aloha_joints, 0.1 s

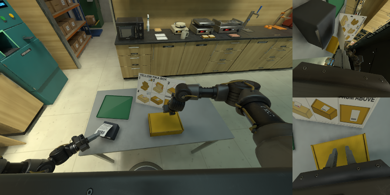R joints 73 28 -100 104 -68 -38 -24, 520 -177 168, 34 2 -94, 8 -100 1, 26. L joints 29 65 -111 93 51 30 -29, 359 317 148, 59 -79 -16, 21 -5 98, 0. Torso joints 922. Base. Camera 126 -1 813, 64 -1 -77, -2 -100 0
[0.499, 1.126, -1.945, 1.625, 0.897, 0.522, -0.501, 0.00, 1.271, 0.495, -1.746, 1.818, -1.182, -0.660, -0.415, 0.23, 0.922, 0.000, 0.000, 0.000]

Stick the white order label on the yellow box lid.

[0.514, 1.075, -1.941, 1.724, 0.849, 0.386, -0.588, 0.00, 1.270, 0.498, -1.746, 1.817, -1.178, -0.660, -0.420, 0.23, 0.922, 0.000, 0.000, 0.000]
